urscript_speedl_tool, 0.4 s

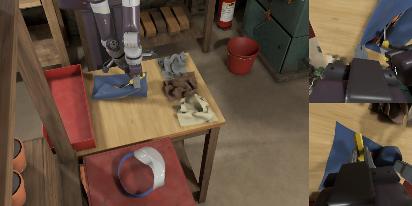R -121 1026 1103, 40 92 -3, 58 -28 -76, 21. L -104 976 1007, 2 99 -10, -20 11 97, 1. Base. Camera 1874, -2 74 68, 100 3 0

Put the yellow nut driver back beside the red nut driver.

speedl(in_tool([-0.045, 0.017, -0.008, -0.11, -0.11, 0.46]), a=5) # right
rq_move(209) # right
speedl(in_tool([0.000, 0.000, 0.000, 0.00, 0.00, 0.00]), a=5) # left
rq_move(248) # left
set_base([0.000, 0.000, 0.000])
